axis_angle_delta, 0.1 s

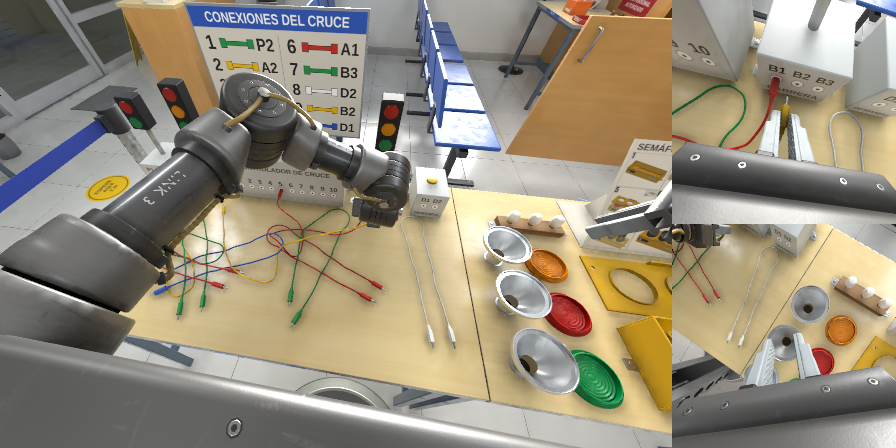R 441 -375 297, 30 30 -91, 71 -71 0, 26. L 613 -16 79, 64 2 -76, 2 -100 -1, 12. Base. Camera 124 11 616, 62 10 -78, 16 -99 0

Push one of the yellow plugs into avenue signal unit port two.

right position: 0.0 0.1 0.0
left position: 1.6 -1.1 -1.6; rotation: -0.34 -0.20 -0.92 1.8; gripper: 0.0
base: 0.0 0.0 0.0
